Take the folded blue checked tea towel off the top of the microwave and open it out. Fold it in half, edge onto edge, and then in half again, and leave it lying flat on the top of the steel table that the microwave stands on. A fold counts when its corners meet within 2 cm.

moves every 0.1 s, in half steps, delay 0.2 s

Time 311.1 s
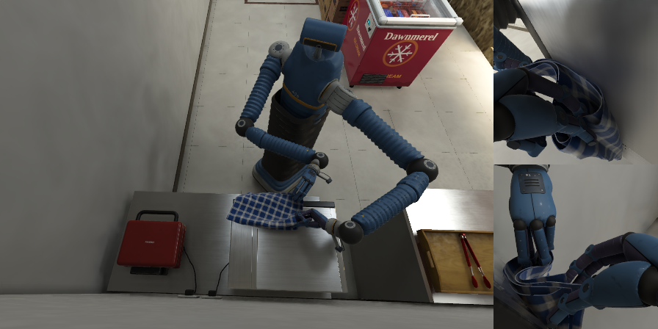C561 R557758347442547434480413455034t515517644i523566642m506566642r489566638e495778468 L549755315407534489496458409000t515462644i523449642m501457641r490465558e693731372

Rt500501500i500498500m500498500r500498500
R501498504t500505500i500494500m500495500r500495500e506490493
R502500506m500495500r500495500e504480492
R500500506t500505500i500494500m500495500r500495500e500478494
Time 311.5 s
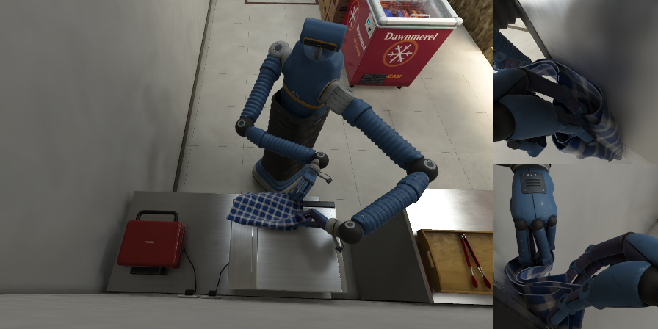C561 R557758347442548434480413455034t515517644i523566642m506566642r489566638e495778468 L549755315407534489496458409000t515462644i523449642m501457641r490465558e693731372

R500500506t500505500i500494500m500495500r500495500e502478493
R500502506t500505500i500494500m500495500r500495500e506488493
R502500506t500505500i500494500m500495500r500495500
R502502506t500505500i500494500m500495500r500495500
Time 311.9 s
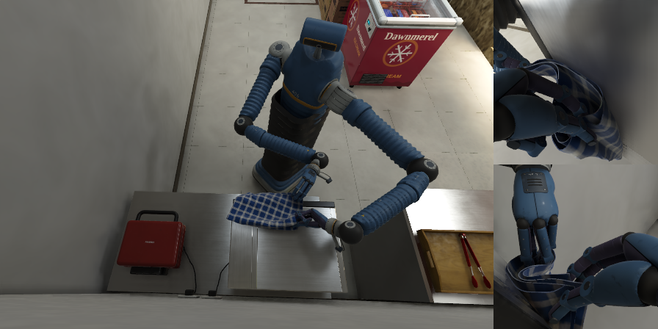C561 R557759347442548434480413455023t515522644i523559643m506560642r489560638e493773468 L549755315407534489496458410000t515462644i523449642m501457641r490465558e693731372

R502502506t500504500i500494500m500495500r500495500
R502500506t500504500i500494500m500494500r500495500
R502500506t500504500i500494500m500494500r500495500
Rt500504499i500493499m500494499r500495500
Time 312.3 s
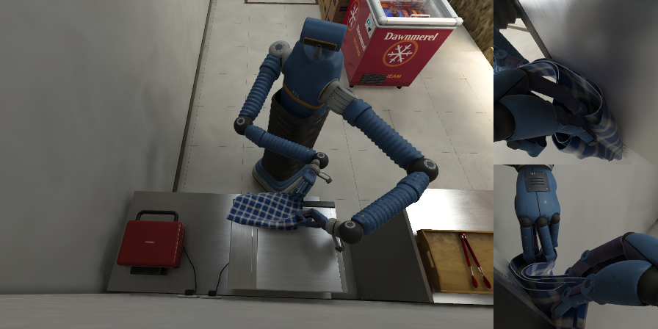C561 R558760348442548434480413455009t515528644i523551643m506553642r489553638e493773468 L549755315407534489496458409000t515462644i523449642m501457641r490465558e693730372

Ri499493499m500494499r500494500
R500496504t501500500m500494499r500494500
Ri499497498m500494499r500495500
Rt500504500i498495497m499498498
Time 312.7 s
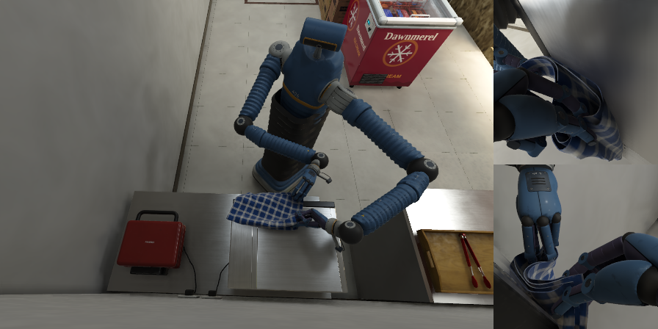C561 R558761348442548434480413455004t515528644i524547644m506548643r489547638e493774468 L549755315407534489496458409000t515462644i523449642m501457641r490465558e693730372

Rt501511500i498493497m499498498
Rt501516499i497490496m499497497
Rt501517499
Ri497490495
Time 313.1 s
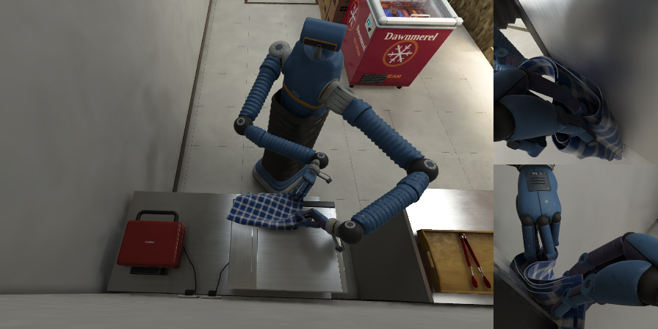C561 R558761348442548434480413455004t514527644i524546643m506547643r489542638e493774468 L549755315407534489496458409000t515462644i523449642m501457641r490465558e693730372

Rm500495497
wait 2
R494486496493498494500e502480493 L497486493499498498500
R489474487486496486500e493466494 L494476479500498496500
R481462477480492480500e492466495 L492468467502498495500
R479458472476490477500e488456496 L492462460502496495500
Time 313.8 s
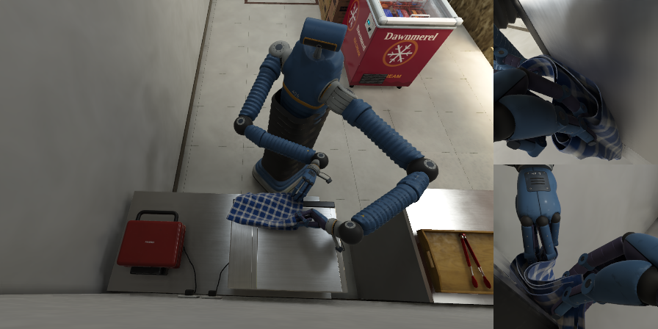C561 R558760347443547433479413456004t514527644i524545643m506547643r489543638e492772468 L549754314407534488496458410000t515462644i523449642m501457641r490465558e693730372

R477454472476490475500e489444493 L491458459502494493500
R476446477477490472500e489456498 L490452461503494490500
R472444483480490469500e485458501 L484446470508494486500
R468440489484490468500e480444503 L479442478513492484500
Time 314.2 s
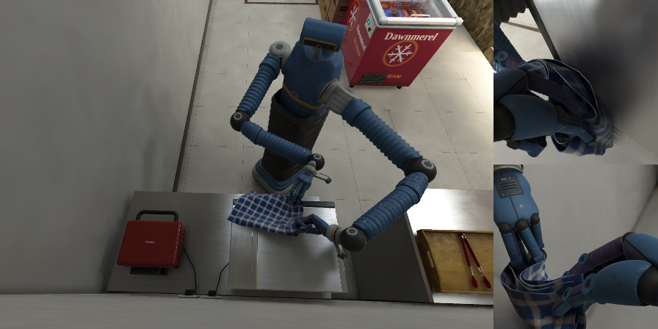C561 R554754341453545424468411467004t514527644i524545643m506547643r489543638e488762468 L548749306408538487496459409000t515462644i523449642m501457641r490465558e686725369

R466434494489490466500e475432507 L475436486517492483500
R464434501493490464500e474428510 L473434491519490482500
R461432504493490464500e471430515 L468432495519490482500
R457432505494490466500 L465434498519490482500
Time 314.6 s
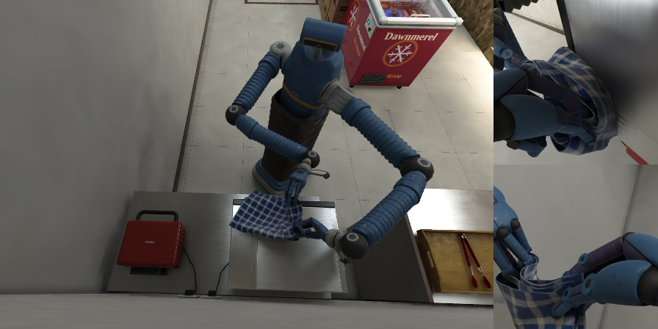C561 R549742337469543415450417476003t514527644i524545643m506547643r489543638e482750470 L544739299414548486497467406000t515462644i523449642m501457641r490465558e675715365

R449432506494490468500e467422525 L461434500516490485500
R445444506495490470500e461400534 L458444503515488490500
R441440507495492474500e465410537 L455446506515488494500
R441442509495494476500e469426537 L453442507512488498500
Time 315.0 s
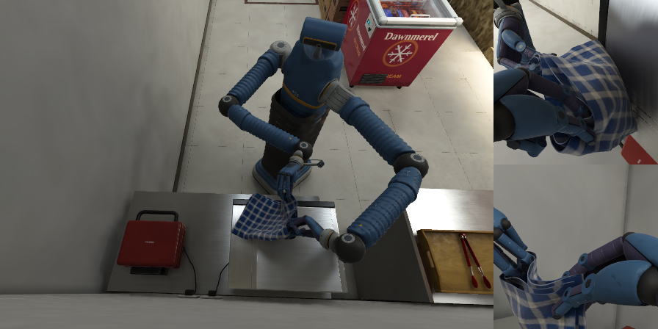C561 R541728336488544411432431475003t514527644i524545643m506547643r489543638e473735476 L537725298422561488500481402000t515462644i523449642m501457641r490465558e661704364

R438444510497494475500e471438537 L453446507510488498500t502470493
R438448510497494475500e474456533 L454448509510490498500
R438448511495494476500e474480529 L452448509510490498500
R440450510496494478500e475500524 L454450509510488498500t502469493i497515493
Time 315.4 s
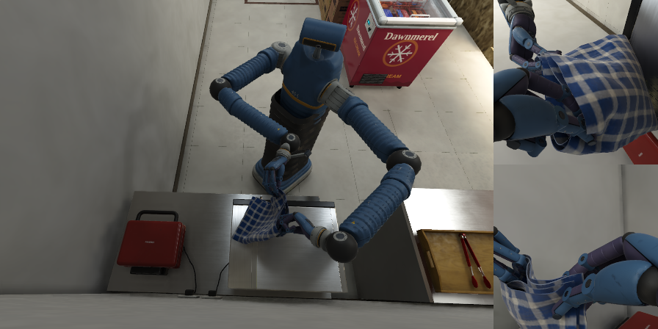C561 R527715337503542409420447473003t513528644i524545643m506547643r489543638e464717485 L527713298426566488509492401000t515462644i523449642m501457641r490465558e651698363

R445456508497494480500e479510518 L462456506510490498500m504513492
R458462507498496484500 L469462507508492499500
R479478508 L483478506t502469493
R496488506499500498500 Lm503514492
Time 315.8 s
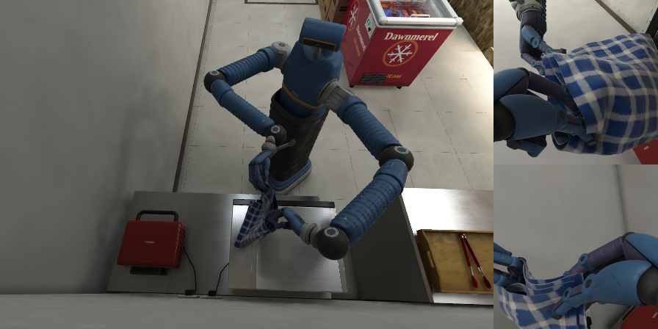C561 R516706338512538408413459471003t513528644i524545643m506547643r489543638e457714493 L518705299428568488516499401000t515462643i524449642m501457641r490465558e641693364

Li496516493
hold
Lt501468493m500516491
R496496506
